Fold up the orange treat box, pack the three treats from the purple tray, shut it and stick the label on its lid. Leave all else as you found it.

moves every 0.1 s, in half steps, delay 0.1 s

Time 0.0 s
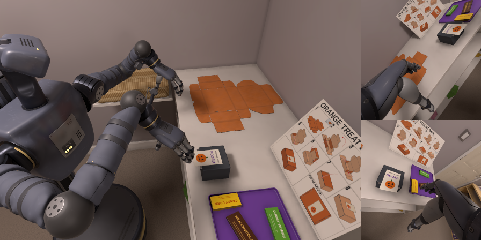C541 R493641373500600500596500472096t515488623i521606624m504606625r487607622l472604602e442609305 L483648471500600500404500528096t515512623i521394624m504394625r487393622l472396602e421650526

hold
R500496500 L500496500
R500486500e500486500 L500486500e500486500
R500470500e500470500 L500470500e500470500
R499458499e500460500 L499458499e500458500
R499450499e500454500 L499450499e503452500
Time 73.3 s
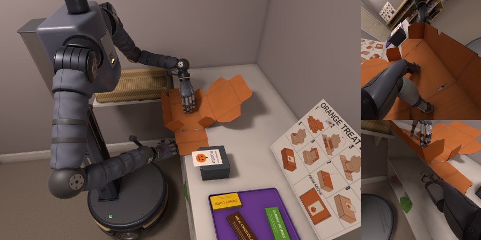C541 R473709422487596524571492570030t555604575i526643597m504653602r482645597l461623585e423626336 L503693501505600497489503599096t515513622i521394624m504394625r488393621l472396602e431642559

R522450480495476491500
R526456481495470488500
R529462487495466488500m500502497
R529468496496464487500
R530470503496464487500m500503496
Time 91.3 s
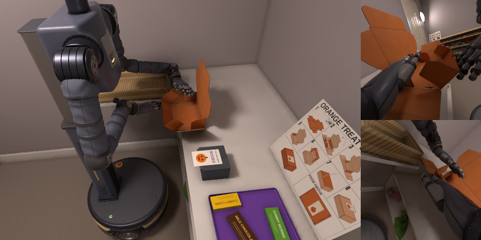C541 R452699485513598515563481575030t555604575i526643597m504653602r482645597l461623585e425655379 L494690511495577436448552567029t556396574i527357597m504347602r482355597l461376584e412650548

R521472500 L503520500501500499500l496508508
R523480501496498501500l499501499e529498506 L508528500503500486500l496506505
R524484503l499501498 L511532501504500480500l495505505
R522486504 L513534499505500479500l495507506
R517492504l499502498 L514532501505500479500l495506505
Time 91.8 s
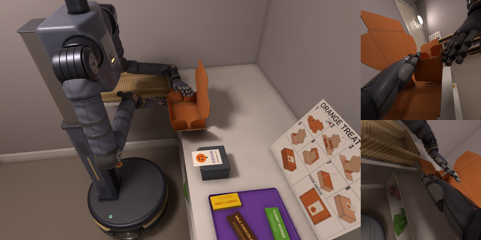C541 R458692485509599510561487578030t555604575i526643597m504653602r483644599l460622586e433654380 L496693511506578437456558568029t555396574i527357597m504347602r482355597l461378586e412651546

R508496500l500501499 L514532501504500480500l496506505
R492498491500498500500l500501498 L506530497503500489500t503502502l497505504
R478496476497496503500r499501498l500500499 L497526497
R490488444491492505500r500500499l500501500 Lt507504503l499505506
R512478416487486509500r500499500l500500501 Lt508505504l500506506
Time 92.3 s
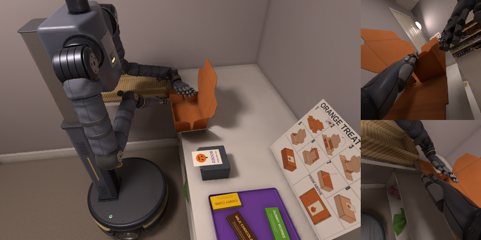C541 R457691483508599510560488579030t555604575i526643597m504653602r482645597l460623584e433654378 L500695512520577439466564569025t548392571i527357597m504347602r482355597l457378585e413652543

R530470402484484512500r500500501 Lt509505504l500505506
R536468400482484513500e563446421 Lt510506504l501506507
R536470400481482512500e560438421 Lt509506504
R533472405483484511500r500500499e550434427 Lt509506504
R521480440488490508500r500499500 Ll500507507
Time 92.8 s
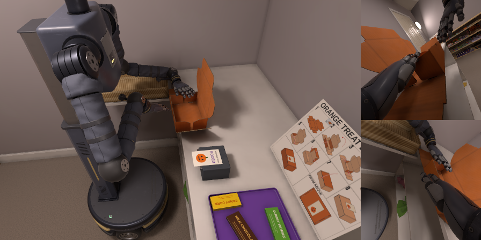C541 R463683457498600496548505587030t555604575i526643597m504653602r482645598l460623585e446641357 L500696512520577439466564569028t554395573i527357597m504347602r482355597l459376584e413652543

Lt508506504
R503500500 Lt507506504l500506506
Rr500501500
Lt508506504
R501500501
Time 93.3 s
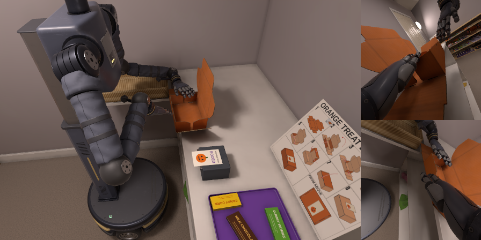C541 R465681448495599490544511589030t555604575i526643597m504653602r482645597l460623585e450636351 L500695512520577439466564569029t555396574i527357597m504347602r482355597l460378586e413652543

Rt503499500i500499502 Lt509506503
Rt518484509i499492509m500495505r500498502 Lt506505503l499505505
Rt522456528i497482517m500481515r502490509l502497503
Rt503427543i496473521m500472518r503481516l505492510
Rt461410542i496474518m500463517r504471519l509486514 Lt506504504
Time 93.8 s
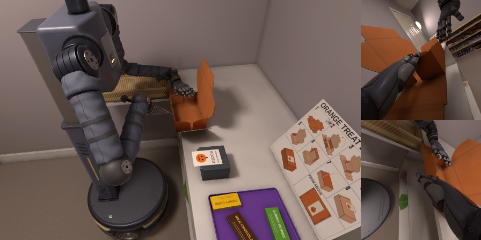C541 R465681449495599490544511589037t571589584i525635605m504647608r483642601l460622586e450636352 L500696512520577439465564569030t555396574i527357597m504347602r482355597l461378585e413652543

Rt441423524r503473514l510483514 Ll498505505
Rt452455506i499488505m500482504r502482508l507489508 Lt505504504
Rt476478497r501491503l503495504 Lt507505503l498504505
Rt491492498 Lt507506504
Ri500502499 Lt507505503
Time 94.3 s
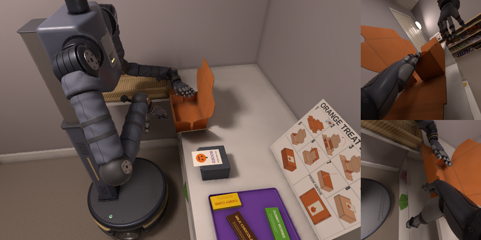C541 R465681449495599490544511589096t519491624i521604625m504607625r487609621l471603603e450636352 L500696512520577439466564569029t555396575i527357597m504347602r482355597l460377585e413652543

R503498506e493508507 Ll499505506
R502496511501498499500e475518512 Lt506504503l499506506
R501496516503496497500e457530518 Lt506504502l499506507
R502496514e442538523 Ll499506506
R502496509501500499500e429538529 Lt507505503
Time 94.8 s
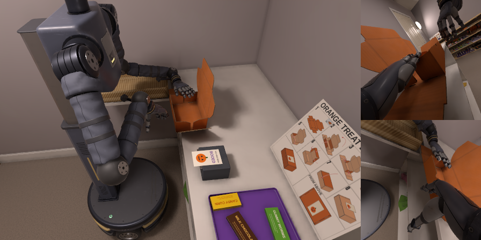C541 R465680450496600492543509590096t515488623i521601626m504606625r487607622l472605602e445639354 L500696512520577439466564569029t555396574i527357597m504347602r482355597l460376584e413652543

R501500501e422534530 Lt506505503l499507507
R502506493499502501500e421528529 Ll498507507
R502508487497504503500e429520526 Ll497506505
R501508489e447512519 Lt509505502l497506505
R502506493497502500500e470508511 Ll496505504
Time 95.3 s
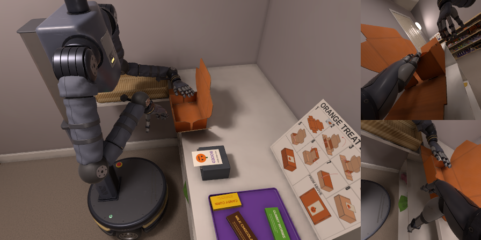C541 R465680450496600492544509589096t515488623i521601626m504606625r487607622l472605602e426647362 L500695512521576439467564569030t555397575i527357597m504347602r482355597l461377586e413652543

Re488504505 Lt508504502l496505504
Lt506504502l496505503
Lt503503502l496505503
Lt500502503l496504502
Lt502503503l496503501
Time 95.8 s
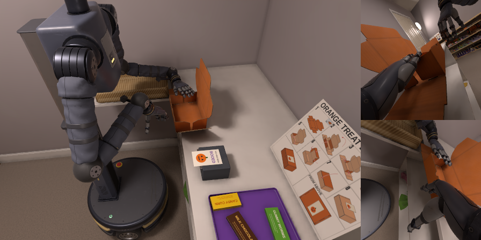C541 R465681449496599491545510589096t515488623i521601626m504606625r487607622l472605602e422648363 L500695512521576439467564569030t557397574i527357597m504347602r482355597l461378586e413652543

Ll496502500
Lt501502503l496502499
R501500501 Lt501502503l496501499
Lt501502503l497501498
Lt500502504r500501500l499502501
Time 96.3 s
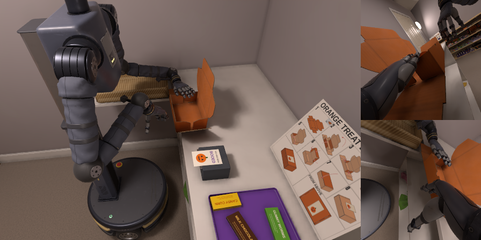C541 R465681449496599491545510589096t515488623i521601626m504606625r487607622l472605602e422648363 L499696512520577439466564569029t552395574i527357597m504347602r482355597l458376583e413652543

Lt499502504l500503502
R501500501 Lt499502504r501500500l501503503
Ll501502503
Rt500503501i500502499m500499500r500499500l500499500 Ll501502504
R508498482503490500500t500511501i500494499m500490500r500491500l500493504 L496514498503500503500r500501501l502502504
